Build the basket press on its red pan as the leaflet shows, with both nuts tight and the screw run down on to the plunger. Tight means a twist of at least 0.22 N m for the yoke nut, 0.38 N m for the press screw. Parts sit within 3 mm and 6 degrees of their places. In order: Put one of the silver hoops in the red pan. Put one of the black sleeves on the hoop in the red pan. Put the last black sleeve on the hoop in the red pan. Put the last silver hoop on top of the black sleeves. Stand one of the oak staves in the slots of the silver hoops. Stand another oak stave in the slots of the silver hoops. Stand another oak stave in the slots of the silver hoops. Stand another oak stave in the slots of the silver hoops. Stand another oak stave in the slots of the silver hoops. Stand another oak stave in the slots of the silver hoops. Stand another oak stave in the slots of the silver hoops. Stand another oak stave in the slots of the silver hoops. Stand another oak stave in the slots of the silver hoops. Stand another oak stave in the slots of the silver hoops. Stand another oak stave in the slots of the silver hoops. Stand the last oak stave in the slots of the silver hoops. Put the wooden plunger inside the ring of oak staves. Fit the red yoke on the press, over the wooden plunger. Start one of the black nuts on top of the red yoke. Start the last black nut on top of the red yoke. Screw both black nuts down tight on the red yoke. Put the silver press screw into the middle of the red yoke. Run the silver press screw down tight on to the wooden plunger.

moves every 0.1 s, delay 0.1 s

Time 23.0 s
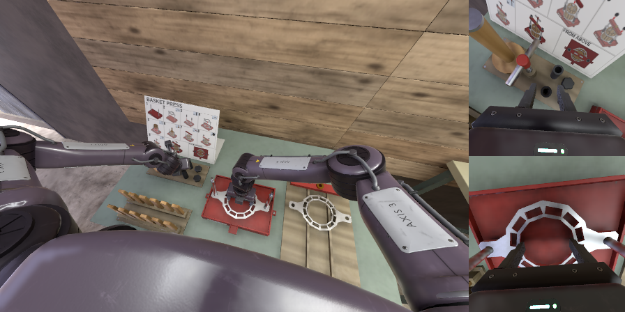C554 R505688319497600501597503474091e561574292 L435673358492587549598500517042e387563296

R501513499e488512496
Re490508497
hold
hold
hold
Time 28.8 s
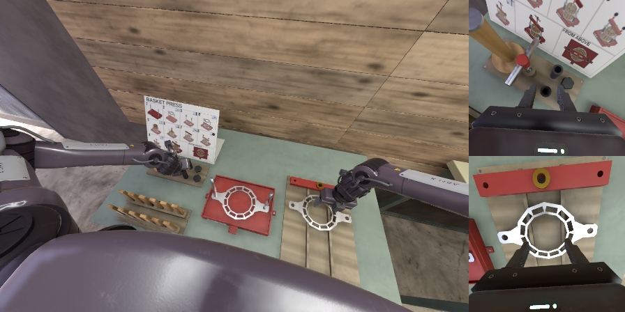C554 R595677308500600500597500475072e619559257 L434673358491587549598500517042e386563295

hold
R500501499
hold
hold
L500507499501500501500
L500515499
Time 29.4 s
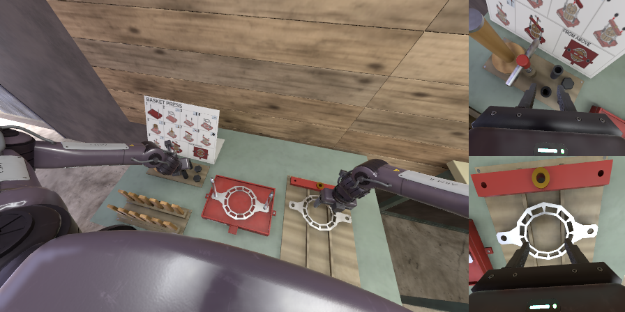C554 R595677308500600500597500475072e619559257 L434673358491587549598500517042e387563295

L500523499
L499527499
L500522499e511508509
L500514499
hold
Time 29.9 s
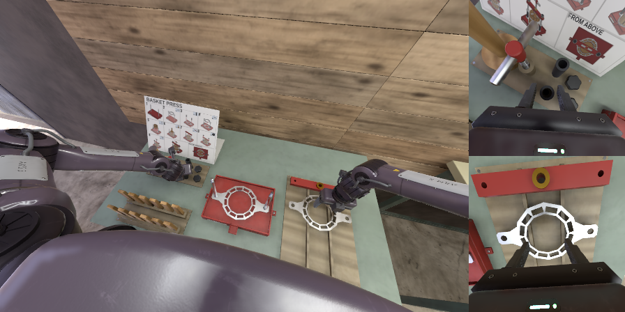C554 R595678308500600500597500475072e619559257 L434684358491586549598501517042e391568299

L500502498
hold
hold
L500501500500500500460
L500501499500500500460
L500500499500500500460
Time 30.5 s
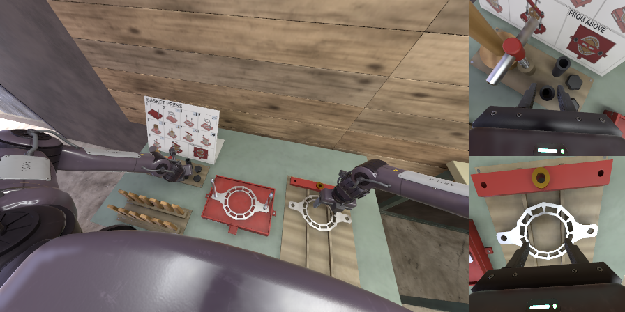C554 R595678308500600500597500475072e619559257 L434686358491586549598501517042e392569299

L500500499
hold
L500501499500500500468
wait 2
L500500499
L500495499
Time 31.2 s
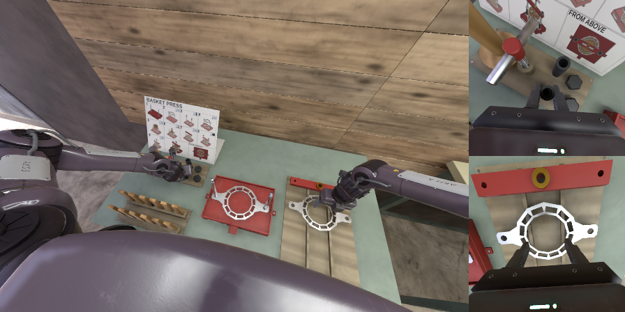C554 R595678308500600500597500475072e619559257 L434686358491587549598501517023e392569300

L500487499
L500475499
L501465498
L508461497500502500500
L519464494500505500500
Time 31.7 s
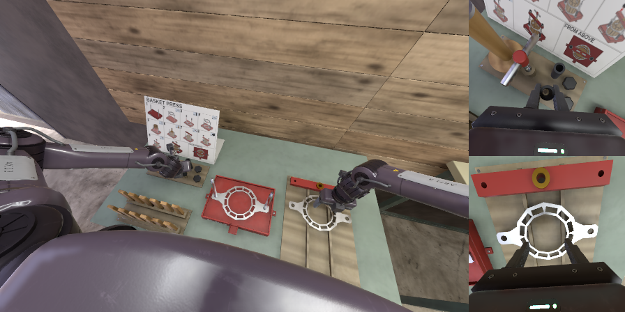C554 R595678308500600500597500475072e619559257 L434675358491586549598501517023e388564296

L532470491500507500500
L542477488500509500500
L548481487500511500500e513498518
L549483486500512500500
L549483486500512500500
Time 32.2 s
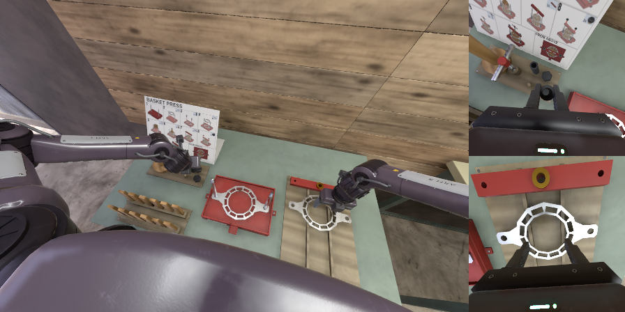C554 R595678308500600500597500475072e619559257 L453659353499587550600500503023e389561298

L548484485500511500500
L549484485500511500500
L549483484500511500500
L547483483500511500500e533500523
L547483482500512500500e535498522
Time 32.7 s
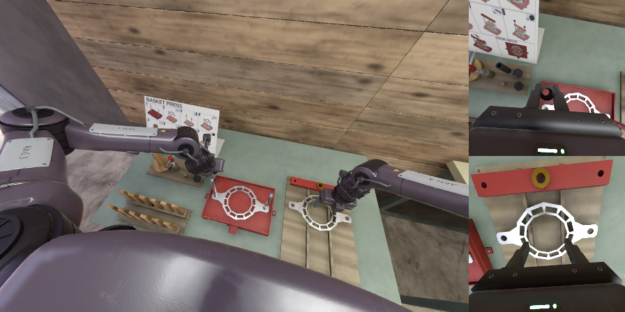C554 R595677308500600500597500475072e619559257 L480649345509587549598500481023e401563310

L546484479500512500500
L545484476500511500500
L543484473500511500500
L542483472500511500500e541494515
L541483471500511500500e545481515
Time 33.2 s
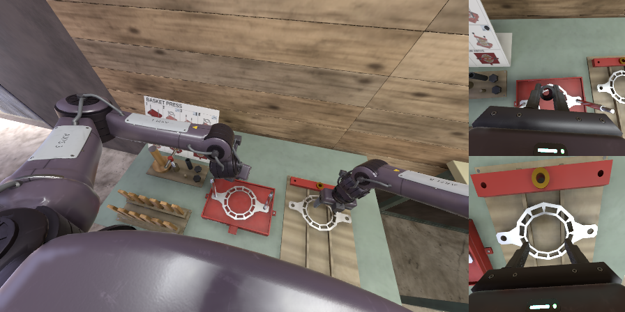C554 R595677308500600500597500475072e619559257 L505640333520587546591500460023e421563320

L541483470500511500500e549468514
L539485471500511500500e549462508
L537486473500511500500e544465502
L530490477500509500500e536476499
L523495482499507500500e525488498
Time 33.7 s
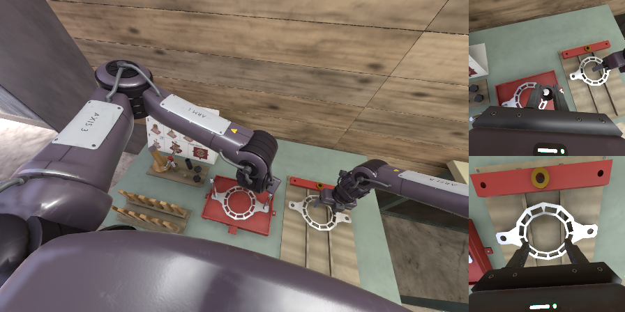C554 R595678308500600500597500475072e618559257 L527631318529586541581501441023e447547325

L513502489
L505506495500502499500
L501505498
hold
hold
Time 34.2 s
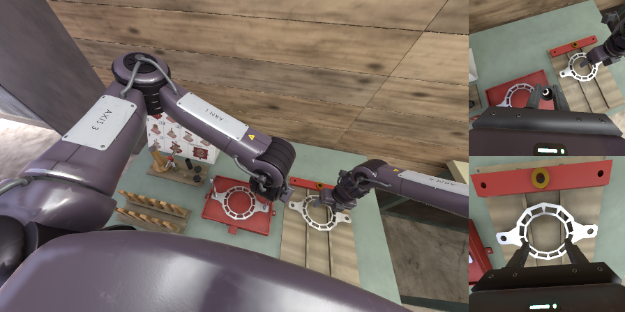C554 R595678308500600500597500475072e618559257 L535631313532587539576500436023e455545325

hold
hold
hold
L497501499
hold
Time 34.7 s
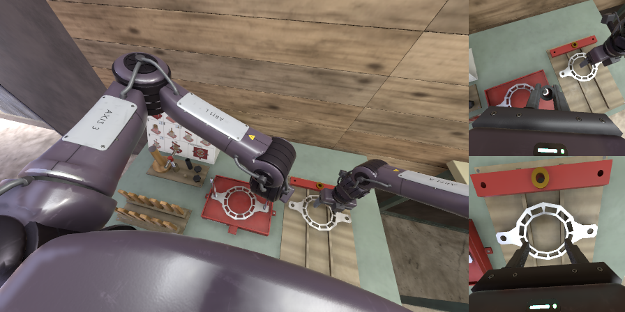C554 R595678308500600500597500475072e618559257 L535631313532587539576500436023e455546325

hold
hold
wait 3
L498505500
L498511501
L499517501
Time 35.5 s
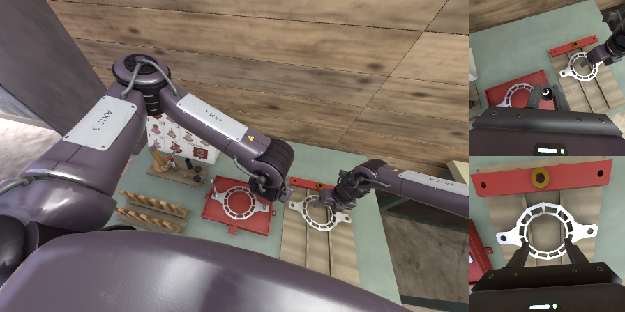C554 R595678308500600500597500475072e618559257 L534633313532587539577501436023e455546325

L499522500
L499525499
L499526499
L498532499
L498538499
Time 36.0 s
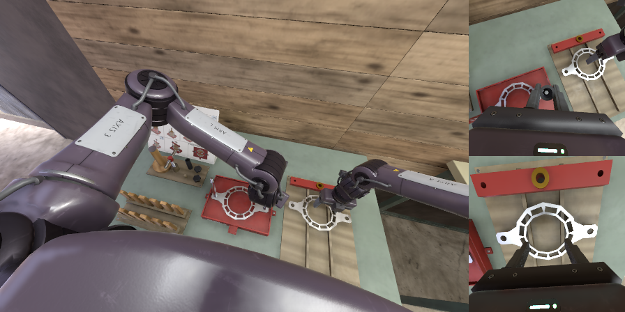C554 R595678308500600500597500475072e618559257 L534646314532587539577501436023e455553325

L498541499
L498542499e505517497
L498541499
L499538499
L499531499
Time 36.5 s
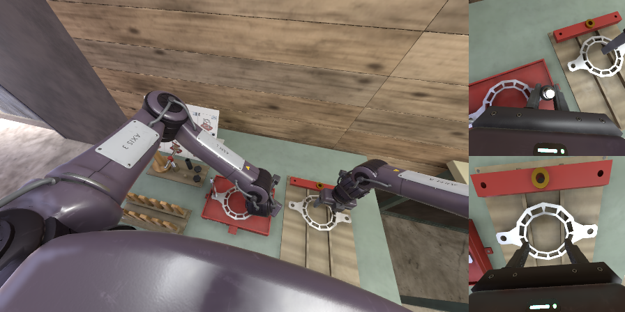C554 R595678308500600500597500475072e618559257 L534668313532586539577500436023e457564323

L499523499
L498516500
L498511499
L499506499
hold
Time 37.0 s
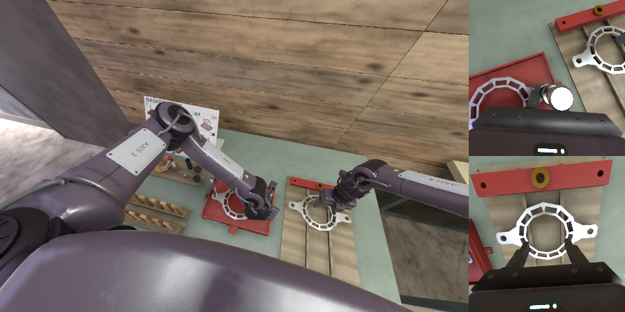C554 R595678308500600500597500475072e618559257 L534678313532586539576500436023e460570321

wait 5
L499501499500500500519
hold
hold
hold
L499500500
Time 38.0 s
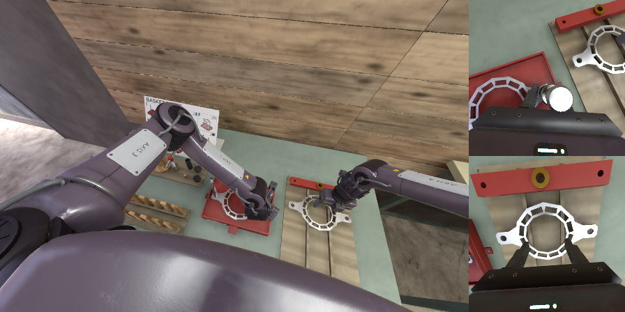C554 R595678308500600500597500475072e618559257 L534678313532587539576501436042e460570321

hold
L499498500
L499492499
L499482499
L499469499
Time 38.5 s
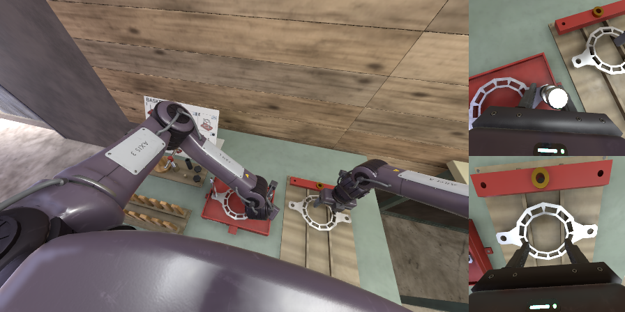C554 R595678308500600500597500475072e618559257 L534675313532587539577501436042e460570321

L499460500
L499454500
L499453499e494474506
L499453499e497473504
L497457501e495475503
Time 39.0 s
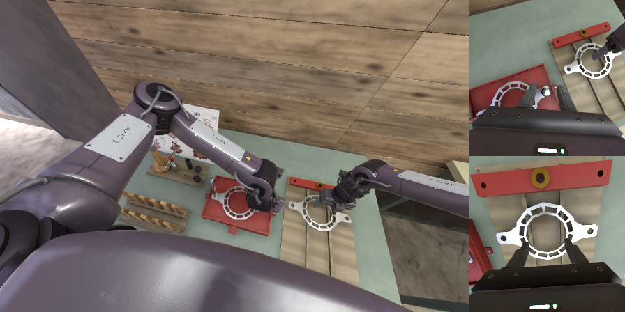C554 R595678308500600500597500474072e618559257 L534652313532587538576500435042e455560324

L491466504500498500500
L482477510500495500500
L468492519500492500500
L458504525500489500500
L453511528500488500500
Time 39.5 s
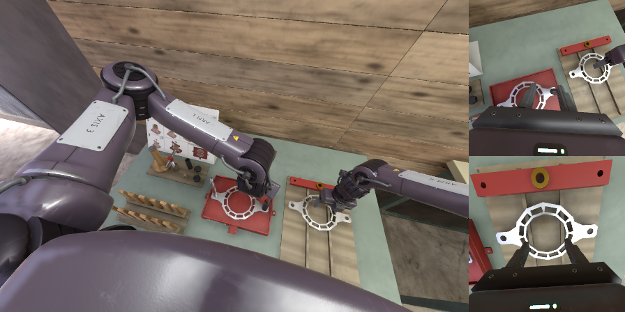C554 R595677308500600500597500475072e618559257 L524638320529587541582500443042e446550326

L452513528500488500500
L452514527500488500500e457499492
L453514527500488500500
L453514528500488500500
L452514528500488500500
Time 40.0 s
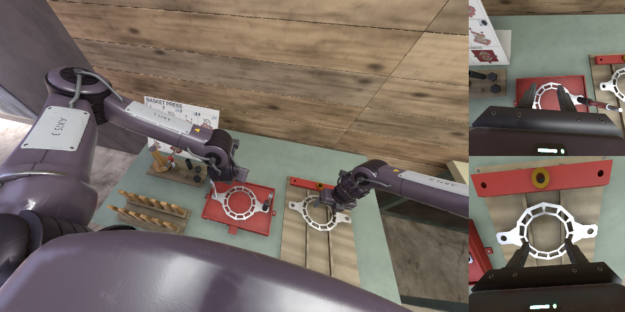C554 R595678308500600500597500474072e619559257 L499645336518587546593500463042e423551322

L452514528500488500500
L452514527500488500500e471498485
L453514527501488500500
L454513528501488500500
L453513527500487500500
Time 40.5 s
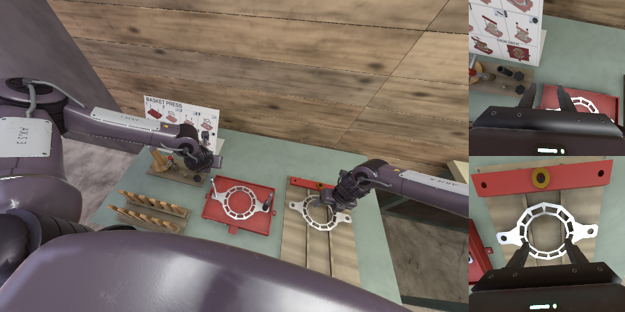C554 R595677308500600500597500475072e619559257 L473652352507587550599500486042e404551313

L452513527500487500500
L453514527500488500500e485508487
L454515526500489500500
L456518524501489500500
L463522520501490500500
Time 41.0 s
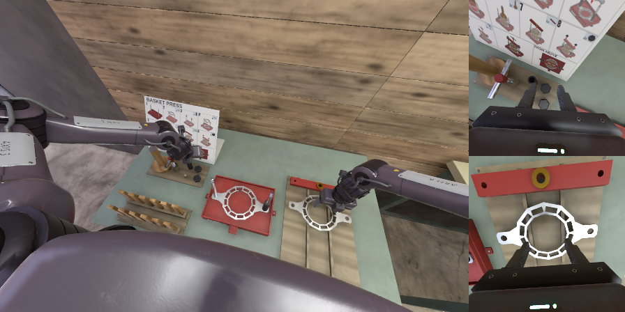C554 R595678308500600500597500475072e619559257 L447660367496587550600500509042e394554305

L476525514500493500500
L487524508
L495518502500499501500
L499511499
hold
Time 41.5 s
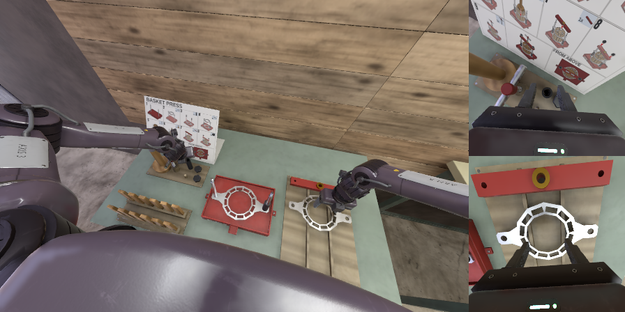C554 R595678308500600500597500475072e619559257 L437672373491587549598501517042e396559306

hold
hold
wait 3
L501500499
hold
L501501499
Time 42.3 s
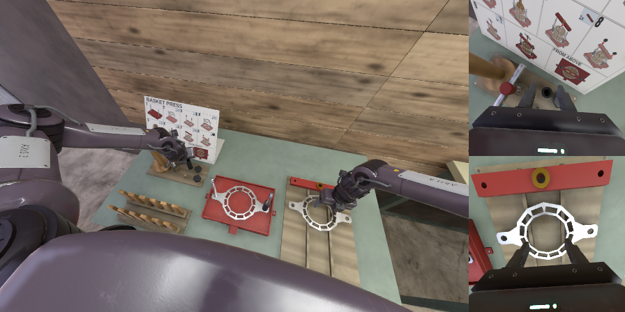C554 R595677308500600500597500475072e619559257 L438672373491587549598501517042e397560307

hold
hold
L501504499501500499500
L501508499
L501516499
L501521499
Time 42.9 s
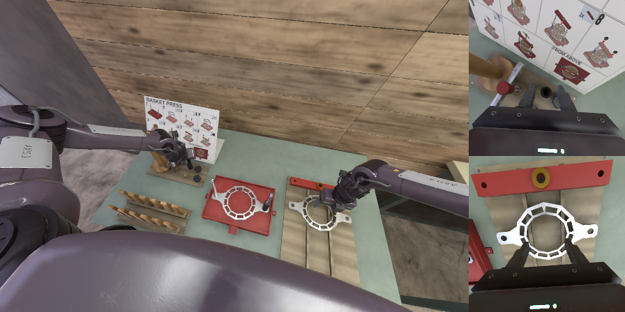C554 R595677308500600500597500475072e619559257 L438674373491586550598500518042e397561307

L500522499e513509508
L500519499
L500513499
L500508498e503508500
L500504499
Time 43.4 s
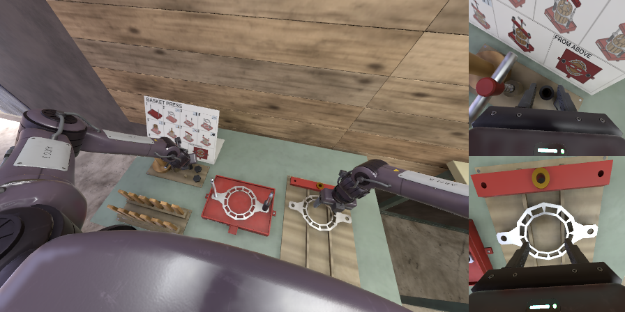C554 R595678308500600500597500475072e619559257 L438684373491586550598500517042e402566310

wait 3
L500500499500500500460
L500500499500500500460
L500500499500500500460
hold
hold
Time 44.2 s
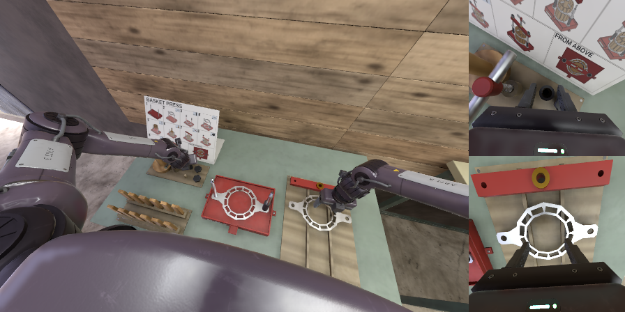C554 R595678308500600500597500475072e619559257 L438685373491586550598500518042e402567309

L500500499500500500472
hold
hold
L500497499
L500491499
L500481499
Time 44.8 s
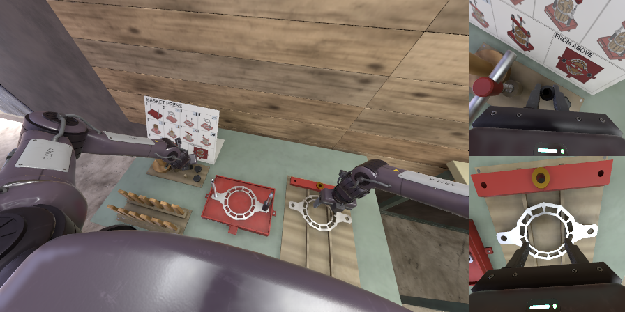C554 R595678308500600500597500475072e619559257 L438685373491587549598500518023e402567309

L500469499
L503462496
L507459490500502500500
L515461482500505500500
L522465474500507500500
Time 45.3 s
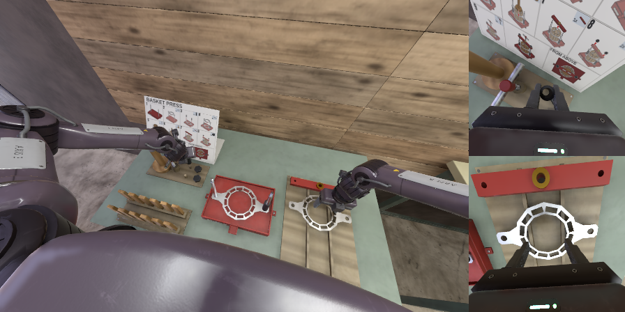C554 R595678308500600500597500475072e619559257 L440667371492586550599499516023e394559305

L527468469500509501500
L528471467500509501500e496488498
L529472466500509500500
L529472466500509500500
L529472466500510500500
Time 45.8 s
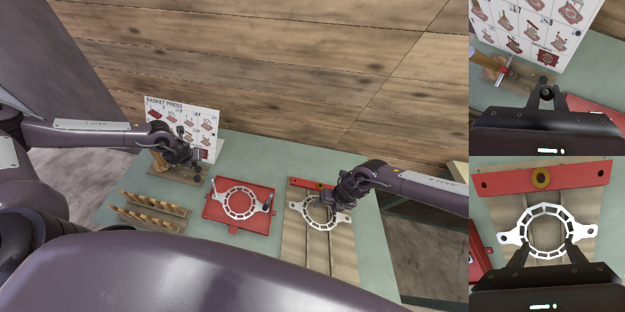C554 R595678308500600500597500475072e619559257 L454649355500586551600500500023e389552300

L529472467500510500500
L529473467500509500500
L528474468500508500500
L525479472499508500500
L521485476499507500500e518489517
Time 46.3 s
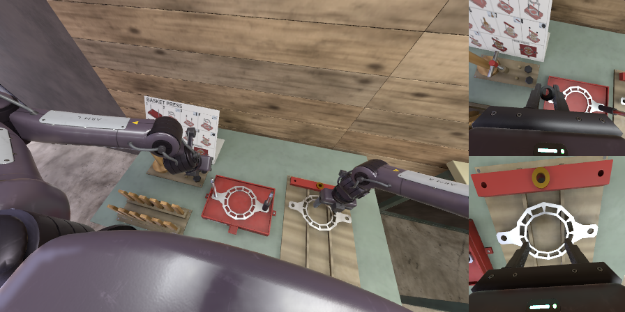C554 R595678308500600500597500475072e619559257 L470633337509586550598500482023e393549304

L514493482500505500500
L507502490
L503505495500501500500
hold
hold
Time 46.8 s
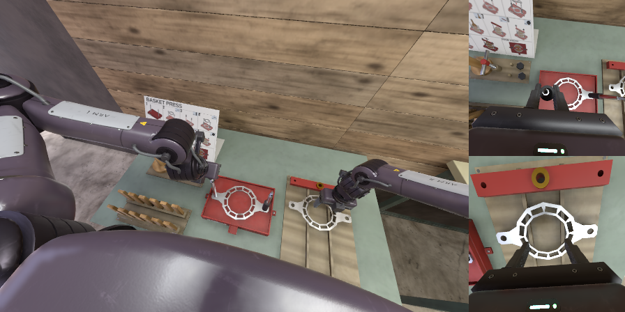C554 R595677308500600500597500475072e619559257 L477630329513586549597500475023e399546310

hold
hold
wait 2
L500506500
L500511500499500500500
L499517499
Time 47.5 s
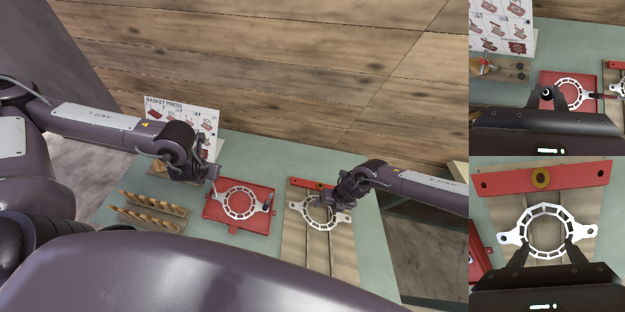C554 R595677308500600500597500475072e619559257 L477632329513586549597500475023e399547310

L499522499
L499525499
L500526499
L500532499
L500538499e503513501
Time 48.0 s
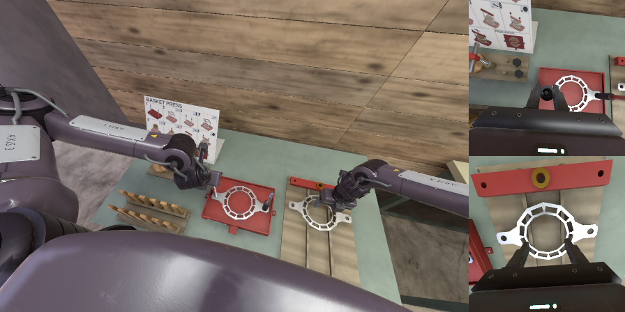C554 R595677308500600500597500475072e619559257 L477644329513587548597500475023e399553310

L499542499e505512503
L500543499e506516503
L500542499e505520501
L500540499e506521500
L500532499e507516501
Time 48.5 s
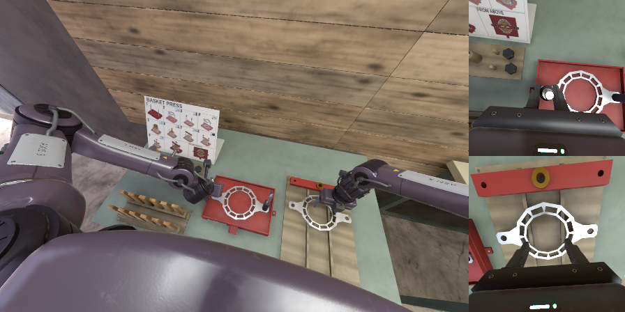C554 R595678308500600500597500475072e619559257 L477668329512587548597500475023e402563311

L500524499e505513500
L500517499e502511498
L500511499e500509497
L500505499
hold
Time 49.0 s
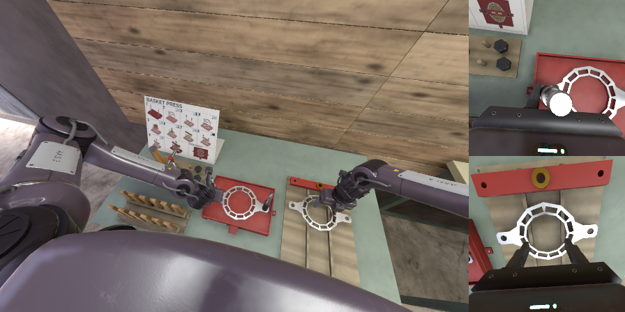C554 R595678308500600500597500475072e619559257 L477678329513587548597500475023e404570310

hold
hold
L499502499500500500510
L499502499500500500509
hold
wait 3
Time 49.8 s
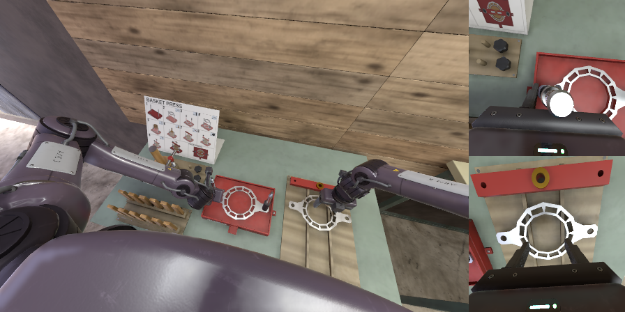C554 R595678308500600500597500475072e619559257 L477678329513587548597500475032e404570310

L500499499
L500494499
L499487500
L499475500
L499464499
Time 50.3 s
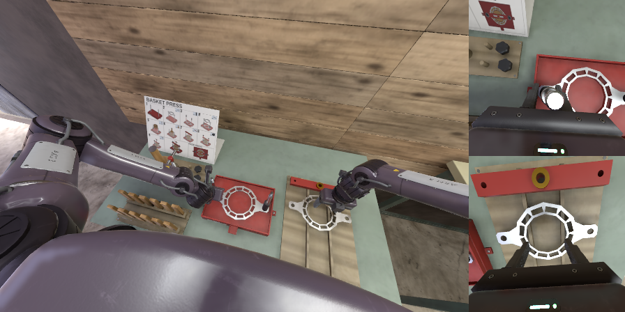C554 R595678308500600500597500475072e619559257 L477674329513587548597500475032e403569309

L499457499
L499455499
L499455499e496484500
L499457499e501482504
L495466497498495501500
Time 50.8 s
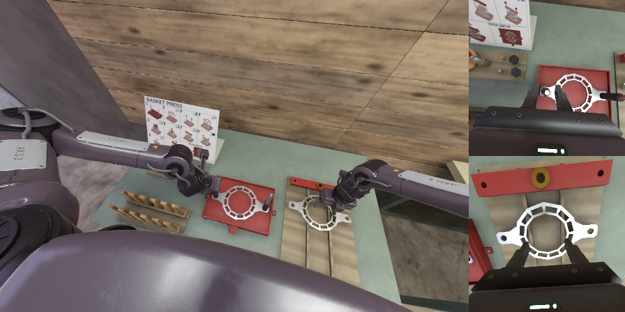C554 R595678308500600500597500474072e619559257 L477649329513587548597499474032e396561306

L489476494496488501500
L478490489492477501500e517488514
L469503483489467501500e519480517
L462513480487460499500e508481508
L460519477486456497500
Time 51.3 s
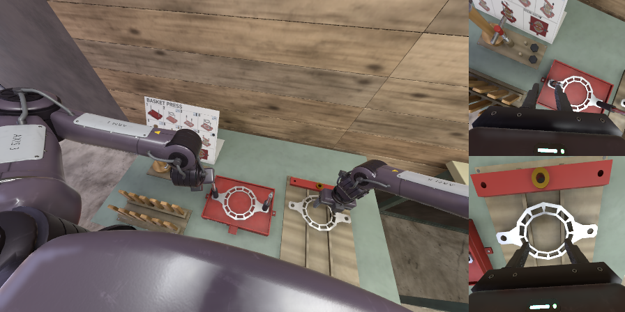C554 R595679308500600500597500474072e618560258 L466642324496593538599499514032e401554311

L459521475486455495500
L461520476488456492500
L464520477489457490500
L468519479491460490500
L474518483494467491500
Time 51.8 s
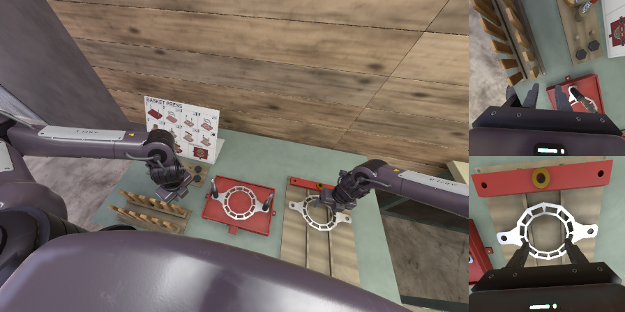C554 R595677308500600500597500475072e619559257 L446652311491599507556499583032e387554298

L481517488497475492500
L489514492498485495500
L495510496499493498500
L499506499
hold
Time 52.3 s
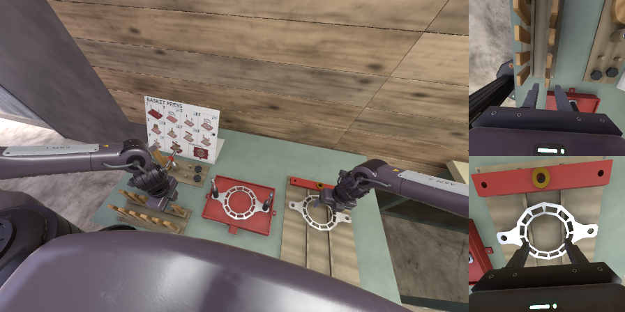C554 R596678309500600500597500474072e619559258 L438659307500600500525500597032e378554283

hold
hold
hold
hold
hold
R500505499
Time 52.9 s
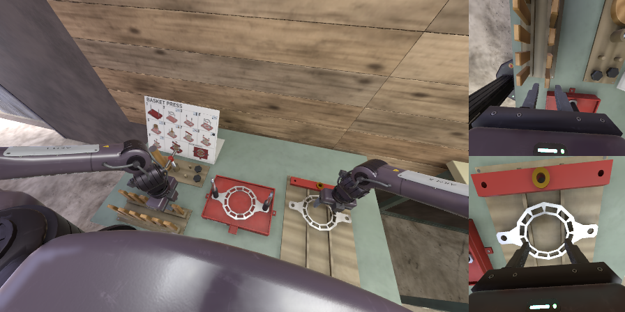C554 R595678308500600500597500475072e619559258 L438659307500600500525500597032e378554283

R499511499
R499518498
R500524498
R500525499
R500522499
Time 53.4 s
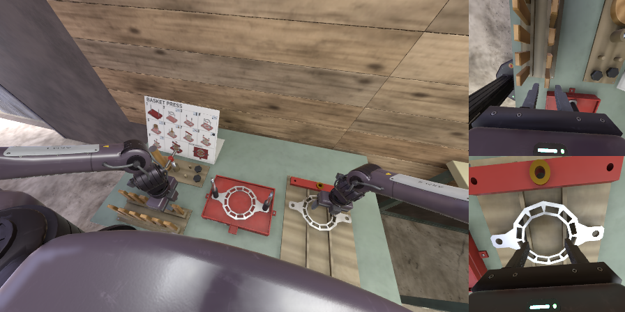C554 R595685308500600500597500475072e617563260 L438659307500600500525500597032e378554283

R500516499
R500509499
R500504500
hold
hold
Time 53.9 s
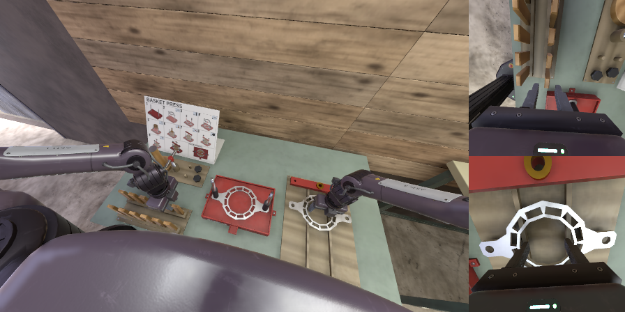C554 R595692308500600500597500474072e615568262 L438659307500600500525500597032e378554283

R500501499500500500538
R500502499
hold
hold
hold
hold
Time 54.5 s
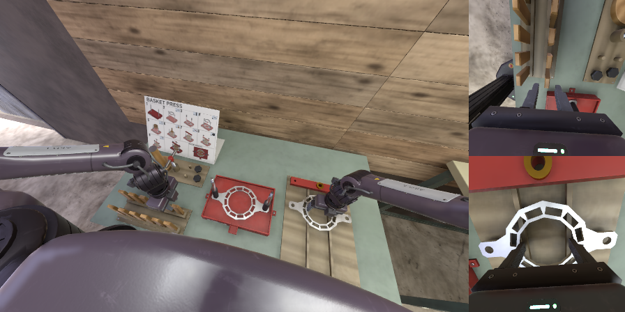C554 R595692308500600500597500474089e614568262 L438659307500600500525500597032e378554283

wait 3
R500499499
R500494499
R499486499
R496474501
R492464503
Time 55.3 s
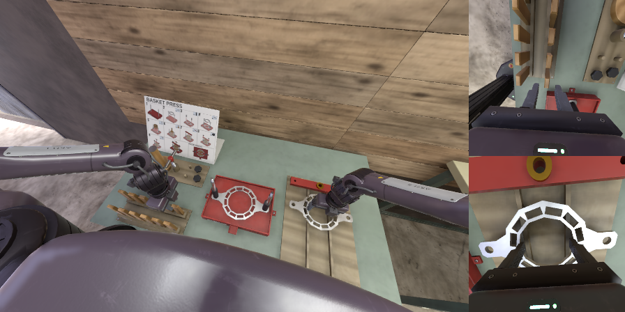C554 R595688308500600500597500475090e615566261 L438659307500600500525500597032e378554283

R485458507
R479456509e501478504
R475456511e497478509
R473456511
R473457511
